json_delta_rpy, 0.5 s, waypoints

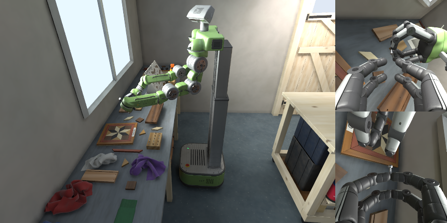R 630 185 968, 55 55 -62, 68 14 72, 0, tips 19 -8 130, 18 6 130, -18 6 130, -18 -6 130. L 580 243 984, 20 -81 -55, -56 -55 62, 15, tips 18 16 146, 18 -16 146, -18 -16 147, -18 15 147. Base. Camera 114 1541 1729, 12 -85 -51, -99 -11 -5

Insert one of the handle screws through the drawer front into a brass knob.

{"right": {"position": {"x": 0.0, "y": 0.0, "z": -0.1}, "thumb": {"thumb_x": 0.0, "thumb_y": 2.4, "thumb_z": -1.2}, "index": {"index_x": 0.0, "index_y": -4.3, "index_z": -2.9}, "middle": {"middle_x": 0.0, "middle_y": -5.2, "middle_z": -2.7}, "ring": {"ring_x": 0.0, "ring_y": 4.6, "ring_z": -3.1}}, "left": {"position": {"x": 14.1, "y": -25.3, "z": -10.1}, "rotation": {"roll": -0.4, "pitch": 0.5, "yaw": -1.6}, "thumb": {"thumb_x": 0.0, "thumb_y": -0.2, "thumb_z": 0.2}, "index": {"index_x": 0.0, "index_y": 0.3, "index_z": -0.1}, "middle": {"middle_x": 0.0, "middle_y": 0.6, "middle_z": -0.3}, "ring": {"ring_x": 0.0, "ring_y": 0.0, "ring_z": -0.4}}}
